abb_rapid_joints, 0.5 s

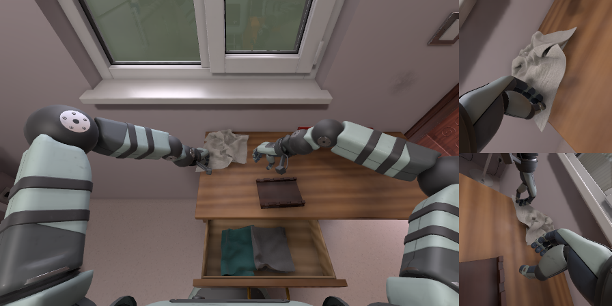R joints 97 46 81 104 49 4 -78, 522 -123 891, -1 1 -100, 70 71 0, 40, tips 12 13 104, 17 65 105, 3 66 105, -10 66 102. L joints 113 16 32 97 18 16 -30, 570 106 812, 1 0 -100, -95 30 -1, 4, tips 13 -33 104, 17 -50 105, 3 -50 105, -11 -48 102. Torso joints 691. Base. Head 0 50. Camera 131 -1 1420, 64 0 -77, 0 -100 0
T_ROB_R: MoveAbsJ [96.5,46.3,81.4,104.5,48.9,4.4,-77.6], vmax, fine, tool0;
T_ROB_R: g_MoveTo 39.6;
T_ROB_R: Set_thumb [12.4,13.2,104.3];
T_ROB_R: Set_index [17.5,65.4,105.1];
T_ROB_R: Set_middle [3.0,65.5,105.3];
T_ROB_R: Set_ring [-10.4,66.2,101.9];
T_ROB_L: MoveAbsJ [113.3,15.9,32.0,96.6,18.5,15.8,-30.3], vmax, fine, tool0;
T_ROB_L: g_MoveTo 3.8;
T_ROB_L: Set_thumb [12.7,-33.4,103.6];
T_ROB_L: Set_index [17.4,-50.0,104.9];
T_ROB_L: Set_middle [3.2,-49.6,104.6];
T_ROB_L: Set_ring [-10.5,-48.1,102.2];
Set_torso [691.0];
Set_base [0.0,0.0,0.0];
Set_head [0.1,50.0];

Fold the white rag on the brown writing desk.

T_ROB_R: g_MoveTo 39.9;
T_ROB_R: Set_thumb [12.6,13.2,104.3];
T_ROB_R: Set_index [17.5,65.4,105.0];
T_ROB_R: Set_middle [3.0,65.4,105.2];
T_ROB_R: Set_ring [-10.4,65.8,101.9];
T_ROB_L: MoveAbsJ [117.6,17.0,32.4,100.7,20.4,15.3,-28.9], vmax, fine, tool0;
T_ROB_L: g_MoveTo 0.0;
T_ROB_L: Set_thumb [12.7,-40.1,104.6];
T_ROB_L: Set_index [17.7,-39.5,105.2];
T_ROB_L: Set_middle [3.2,-39.7,105.6];
T_ROB_L: Set_ring [-10.6,-38.1,102.3];
Set_base [0.0,-0.1,0.0];
Set_head [0.3,50.1];
